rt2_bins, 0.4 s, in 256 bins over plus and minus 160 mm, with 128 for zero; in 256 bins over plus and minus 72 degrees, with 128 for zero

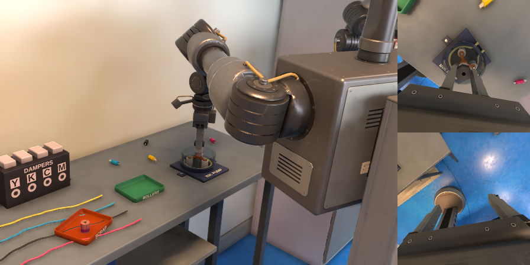R 426 -352 249, 0 0 -100, 0 -100 0, 110. L 626 30 93, 0 0 -100, 82 -57 0, 32. Base. Camera -562 768 700, 79 -49 -38, -50 -86 8

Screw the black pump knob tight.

0 128 128 128 128 128 128 0 128 128 128 128 128 120 194 128 128 128
